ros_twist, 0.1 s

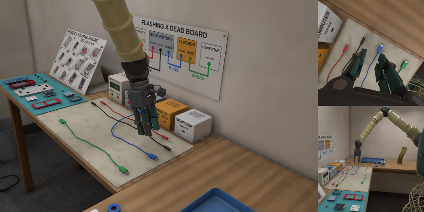R 755 -426 898, 8 -20 -98, -100 -5 -7, 34. Camera 73 -952 1371, 74 53 -41, 59 -80 4

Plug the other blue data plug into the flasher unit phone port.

twist: {linear: {x: -0.061, y: -0.074, z: -0.081}, angular: {x: 0.61, y: 0.17, z: -0.42}}
gripper: {position: 0.034}
